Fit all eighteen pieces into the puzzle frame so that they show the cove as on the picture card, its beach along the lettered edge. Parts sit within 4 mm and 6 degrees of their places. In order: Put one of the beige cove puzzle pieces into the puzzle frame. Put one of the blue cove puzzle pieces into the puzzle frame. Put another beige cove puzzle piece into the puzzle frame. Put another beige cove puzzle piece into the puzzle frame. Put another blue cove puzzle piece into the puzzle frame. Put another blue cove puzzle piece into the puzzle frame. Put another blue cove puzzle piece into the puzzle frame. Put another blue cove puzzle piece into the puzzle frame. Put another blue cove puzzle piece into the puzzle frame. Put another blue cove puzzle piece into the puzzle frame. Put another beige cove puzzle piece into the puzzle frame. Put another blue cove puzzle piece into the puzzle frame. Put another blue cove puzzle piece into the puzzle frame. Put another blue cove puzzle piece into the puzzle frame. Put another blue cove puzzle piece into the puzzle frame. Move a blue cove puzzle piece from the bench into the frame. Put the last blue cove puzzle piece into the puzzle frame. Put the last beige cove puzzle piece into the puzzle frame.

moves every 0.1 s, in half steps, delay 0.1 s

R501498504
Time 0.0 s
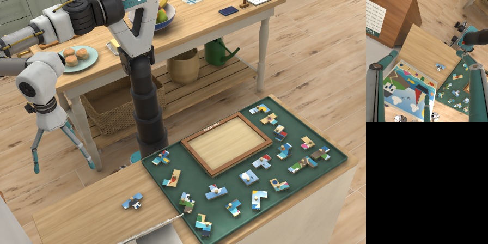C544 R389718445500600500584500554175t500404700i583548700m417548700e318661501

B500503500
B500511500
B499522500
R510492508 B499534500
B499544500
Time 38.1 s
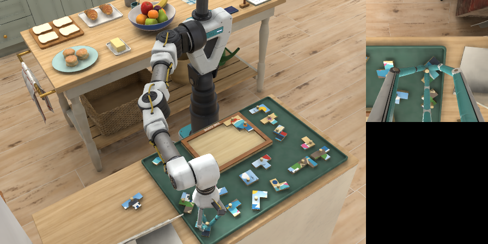C544 R495792427500600500400500496010t500489700i510506700m490506700e453724508

Rt500507497i491495496m508495496
Rt500513496i485492494m514492494
Rt500514495i483490493m517490493
R501494504
R501476504i483491493
R501452507
R503430519500498500500
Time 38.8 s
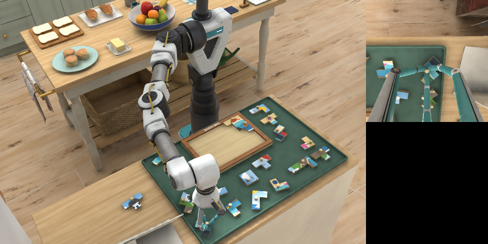C544 R495792427500600500400500496006t500491699i508505699m491505699e453724508

R508420536500494500500
R517430566500488500500
R527444597500482500500
R534466632500476500500
R541482655500470500500e414510522
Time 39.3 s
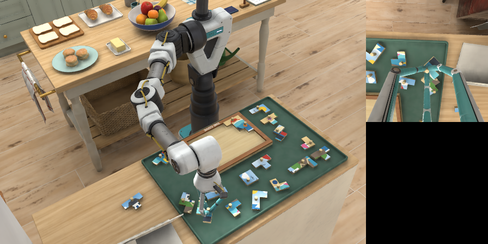C544 R497779435500600499400500491006t500491699i508505699m491505699e446720509

R543492669503468500500
R547498673503466500500
R547498676503466500500
R547498676503466500500
R547498676503468500500
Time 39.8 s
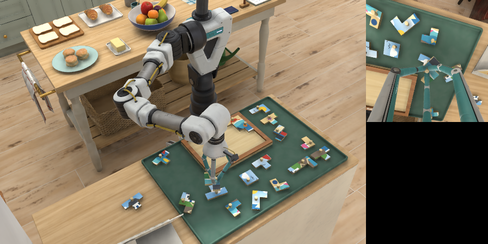C544 R506777470500600498405499468006t500491699i508505699m491505699e429722514

R547498673504468499500
R549500675504468499500
R549500675503466500500e514502495
R549500675503466500500
R547498673503466500500
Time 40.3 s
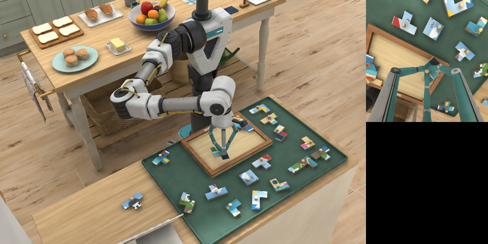C544 R514777501500600499414500449006t500491699i508505699m491505699e428723514

R545498670503468500500m517491493
R542500662503468500500
R536508640503474500500
R530518613503478500500
R521530576501486501500
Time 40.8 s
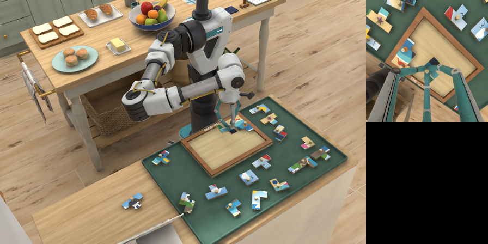C544 R523777534500600499427500431006t500491699i508505699m491505699e440723510

R511540544
R506540522e500516500
R501536510501498499500
hold
R500510503
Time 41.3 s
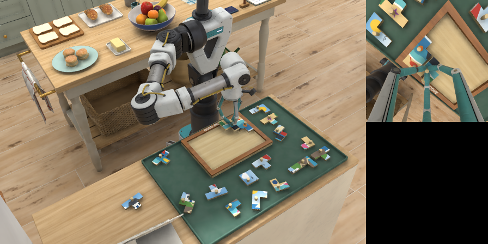C544 R525785544500600499432499427006t500491699i508505699m491505699e446726509

hold
hold
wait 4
R501500501
hold
hold
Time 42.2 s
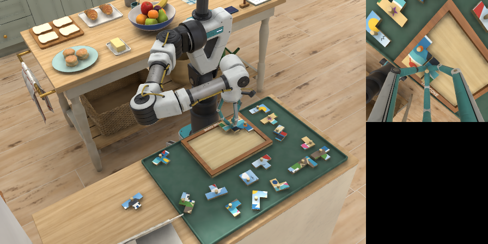C544 R525786544501600500432500427006t500491699i508505699m491505699e445727509

R500498503t500512496m518490492
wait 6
R501498501
R503502503
R503506503
R504510504
R504510507
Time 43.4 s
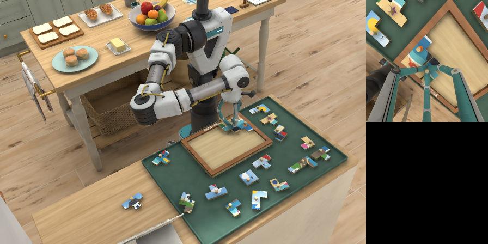C544 R526787544500600500432500427006t500491699i508505699m491505699e445727509

R504508507
R503508506
Rt500506498i491495496m509495496
R501500504t500499500i500500501m500500501
R501496504i501500500m499500500
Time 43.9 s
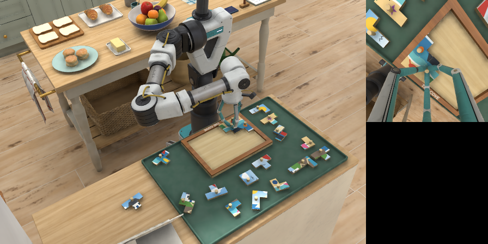C544 R526789544500600500432500427007t500491699i508505699m491505699e446728509

R501492504t500499500i501501500m499501500
Rt500498500i501501499m499501499
Rt500497500i502501500m498501500
Rt500493500i507504500m494503500
R501496501t500494500
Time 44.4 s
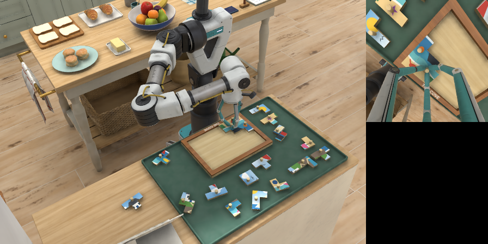C544 R526789544500600500432500427013t500487699i511506699m489507699e446728509

Rt500495500
hold
R500496503
R500486503
R501474504
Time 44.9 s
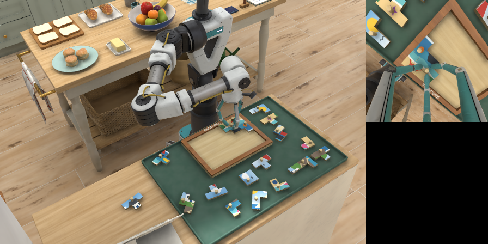C544 R526788544500600500432500427026t500480699i517510699m483510699e446728509

R511464506
R528460510
R556464519501498501500
R585472528
R614482536
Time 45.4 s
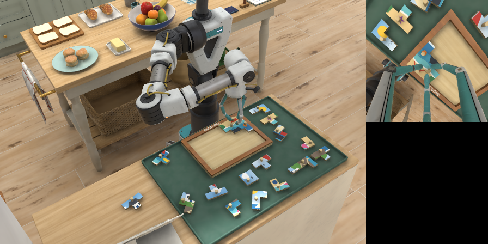C544 R531782546500600500432500426026t500480699i517510699m483510699e451725508

R634492543499498501500e647490498
R642502546497496500500e651492508
R639512546499496499500e641498518
R621522541
R595528533
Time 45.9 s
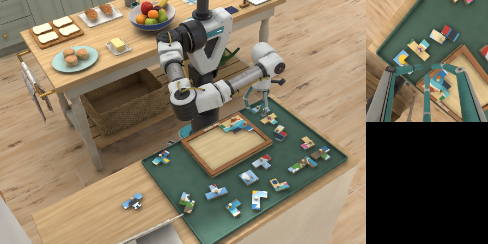C544 R557782554499600500434499425026t500480699i517510699m483510699e481724509

R563530521
R536524513
hold
R507506505
hold
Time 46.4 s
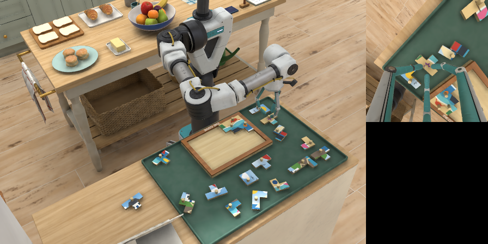C544 R568787557500600500434500425026t500480699i517510699m483510699e493726512

hold
hold
R500510503t500502500i499499500m501500500
R500520503t500504499i495497498m505497498
R500526503t500501500i498499500m502499500
R500526503500498500500t500504501i497498501m503498501
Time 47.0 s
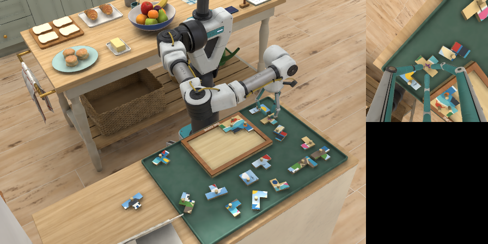C544 R568788557500600500434500425023t500482699i515509699m485509699e493727512

R500520503t500503501i498499501
R500512503t500505500i496498500m504498500
Rt500506500i495497500m505497500
Rm505497500
Rt500501500i496497500m504497500
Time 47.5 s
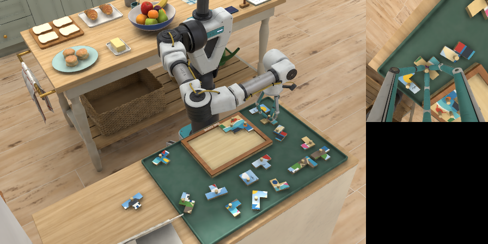C544 R568792557500600500435500424011t500488700i510506699m490506700e493729512

Rt500504498i496497498m504497498
Rt500509496i489494495m510494495
Rt500515494i484491492m516491492
Ri483490492m517490492
R500496503
R500478503
R499458501i484491493
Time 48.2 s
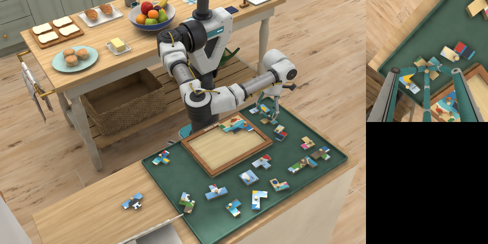C544 R568792557500600500435500424006t500490699i508505699m491505699e493729512

R487438498
R471430494
R436438486500502500500
R401450474
R367470464
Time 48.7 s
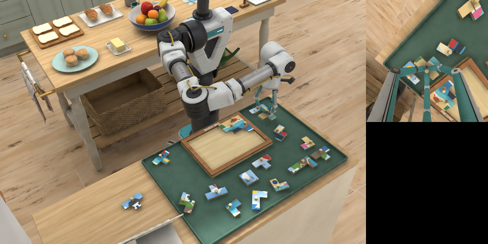C544 R562781556501600500435500424006t500490699i508505699m491505699e485723509

R345484458500504503500
R332492456
R328496454500504503500
R329496456e293502529
R336500457e295500546
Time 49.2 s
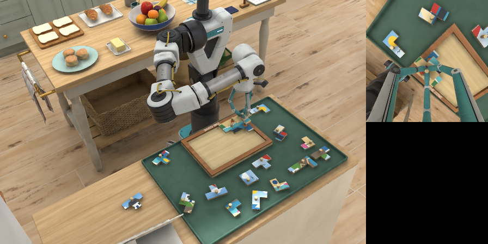C544 R534778547501600500433500426006t500490699i508505699m491505699e457724507

R360506465500502503500
R388514472
R427526483500502503500
R459534491
R482534498
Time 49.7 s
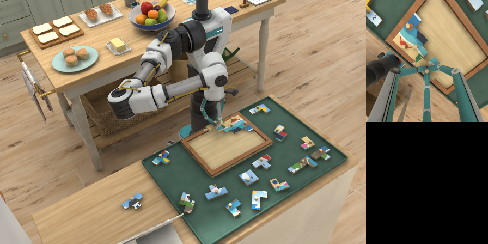C544 R507781539500600500432500427006t500490699i508505699m491505699e424725516

R494528503
R499518501
hold
hold
hold
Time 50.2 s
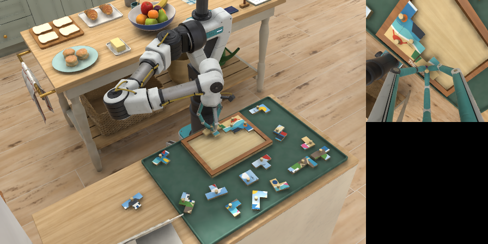C544 R504786539500600500432500427006t500490699i508505699m491505699e420727518

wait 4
R503498503
R503502503
R503506503
R501508501
R500510503
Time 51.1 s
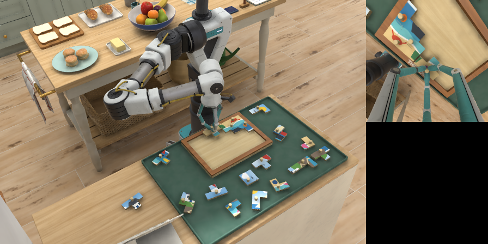C544 R505787539500600500432500427006t500490699i508505699m491505699e420727518

R498508504499500499500
R500508506
R500506506
R501504504t500506498i491495497m509495497
Rt500499500i500500501m500500501
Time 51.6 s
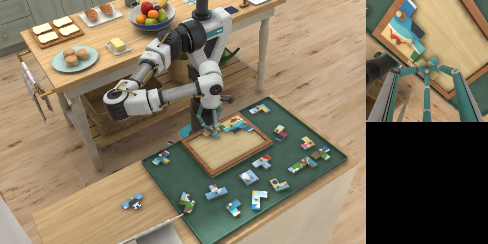C544 R504789539500600500432500427006t500490699i508505699m491505699e420728518

R503496503i501500500m499500500
R503494503t500499500i501501500m499501500
R503492503t500498500i501501499m498501499
Ri502501499m498501499
R500494503t500493500i507504500m494503500
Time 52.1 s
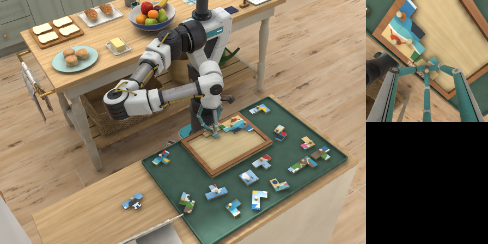C544 R505789539500600500432500427012t500487699i510506699m489507699e420728518

hold
R500498503
Rm498501500
R500496503t500499500
R500486503
R499472501
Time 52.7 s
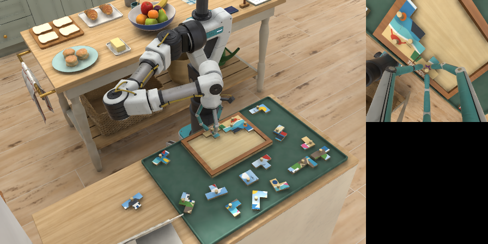C544 R504788539500600500432500427026t500480699i517510699m483510699e420728518

R489462497500498500500
R475456488500494500500
R446462474500490500500
R417470457500486500500
R388480440500482500500
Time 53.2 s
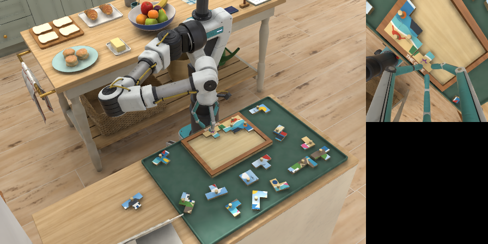C544 R499782536501600500434500424027t500480699i517510699m483510699e415725520

R367488429501478501500
R356494423500476503500
R352498421499474501500
R353504423499474501500
R358512424499476501500e420482614
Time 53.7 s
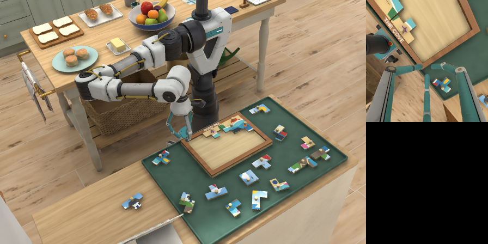C544 R473780520501600500447501415027t500480699i517510699m483510699e390722542

R377522436499478501500e445488591
R402530449499482501500
R435530467499488501500
R464526481
R483516494
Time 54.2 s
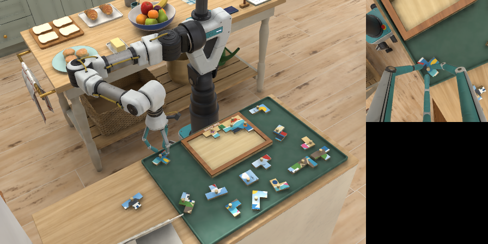C544 R452785509500600500458501409027t500480699i517510699m483510699e379719559

hold
hold
hold
hold
R503508503t500501500i498499500m502499500
R503518503t500505499i493496498m507496498
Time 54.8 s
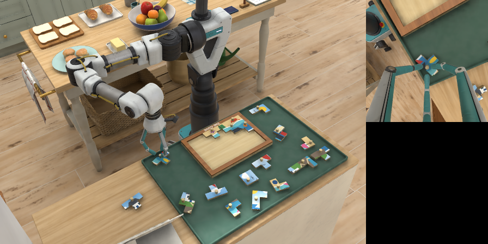C544 R450787508500600500459500409027t500480699i517510699m483510699e378719560

R503526503t500504500i497498500m503498500
R501526501t500503499i496498499m504498499
R500518503t500499501i501500501m499501501
R501510501t500503501i497498501m502499501
R501504501t500502501m502499501
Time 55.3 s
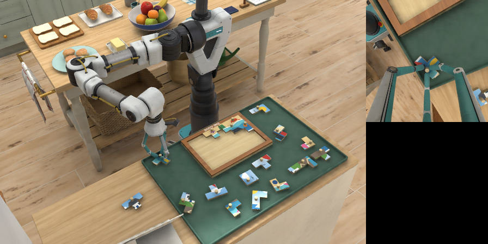C544 R450792508500600500459500409017t500484699i512507699m487507699e378719560

Rt500505500i496498500m503498500
Rt500505500i495497500m504497500
Rt500505500m504498500
Rt500502499i498499499m502499499
Rt500506497i492495496m508495496
Rt500511495i485491493m514492493
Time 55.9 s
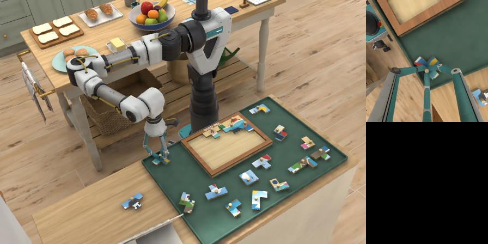C544 R451792508500600500459500409009t500489700i509505700m490506700e378719560

R500496503t500514495i483490493m517490493
R501478504i483490493
R501456504
R512436508500508500500
R529428511500522500500
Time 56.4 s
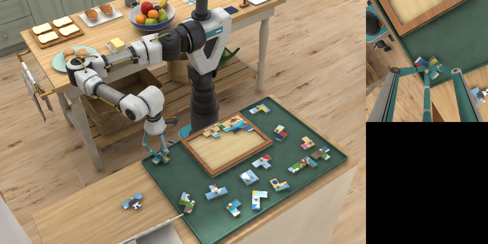C544 R450789508500600500458500409006t500490699i508505699m491505699e378719560

R560436521500546500500
R588450531500568500500
R616468541500592500500
R635482547500608500500
R646492551500618500500e589518387
